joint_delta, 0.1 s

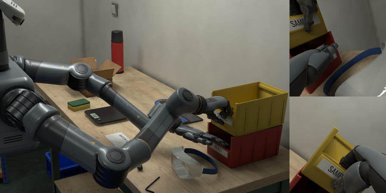R joints 37 56 -32 98 18 -47 52, 743 -283 162, 53 0 -85, 85 0 53, 0, tips 17 38 123, 24 55 124, 6 54 124, -13 40 65. L joints 86 8 -104 52 49 -2 77, 671 -255 18, 5 -46 -88, -73 58 -35, 28, tips 58 -103 74, 33 -143 94, 6 -153 102, -22 -144 97. Torso joints 645. Camera -155 -1353 729, 45 83 -33, 88 -48 1

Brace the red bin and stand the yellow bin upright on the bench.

R499500501500498502501500t504528486i499486494m500487492r500500497 L501498495498506503502499i500500501m500499499r500500501
